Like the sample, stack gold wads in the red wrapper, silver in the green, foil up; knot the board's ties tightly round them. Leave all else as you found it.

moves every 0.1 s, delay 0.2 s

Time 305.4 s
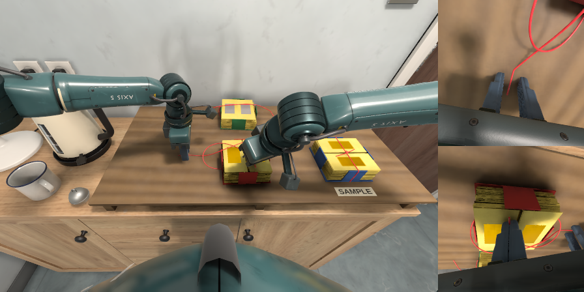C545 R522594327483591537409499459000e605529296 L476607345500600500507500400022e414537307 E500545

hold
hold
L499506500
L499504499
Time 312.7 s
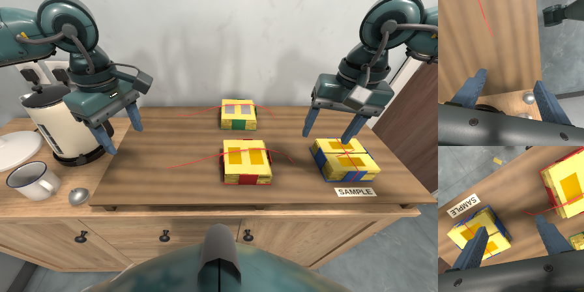C545 R560572325500600500404500529070e619521278 L450571324500600500460500408070e386524284 E500545

R511490480499525500500 L478491485499517500500
R506494488500516500500 L488496492499509500500
L496499498
hold
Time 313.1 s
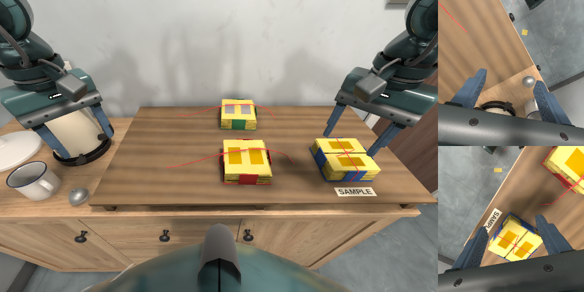C545 R566566314500600500428500570070e624520269 L436565314501600500430500429070e377527272 E500545

hold
hold
hold
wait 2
R501500500
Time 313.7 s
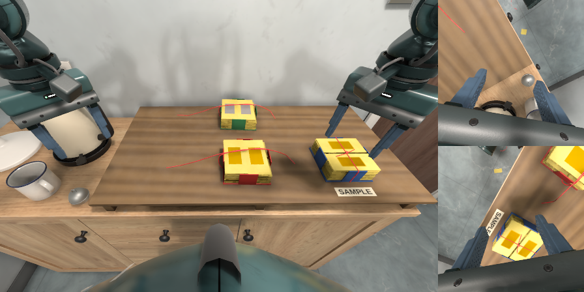C545 R565566314500600500430500571070e625520269 L435565314500600500429500429070e376527271 E500545

hold
hold
hold
hold
hold
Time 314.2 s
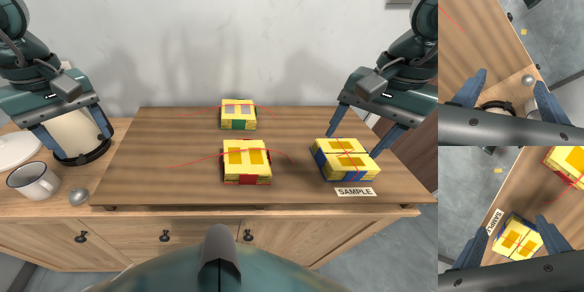C545 R566566314500600500429500571070e625520268 L435565314500600500429500429070e376527271 E500545

hold
hold
hold
hold
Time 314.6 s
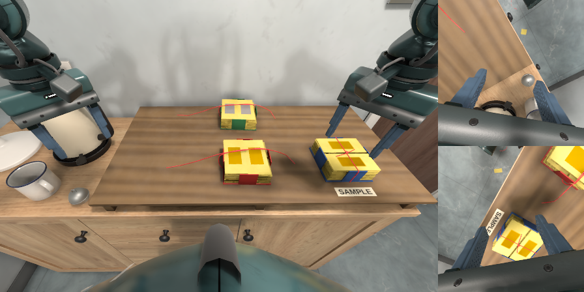C545 R566566314500600500429500571070e625520268 L436565314500600500429500429070e376527271 E500545

hold
hold
hold
hold
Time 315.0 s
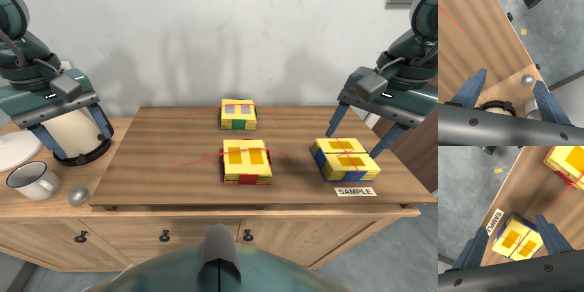C545 R566566314500600500429500571070e625520268 L436565314500600500429500429070e376527271 E500545

done
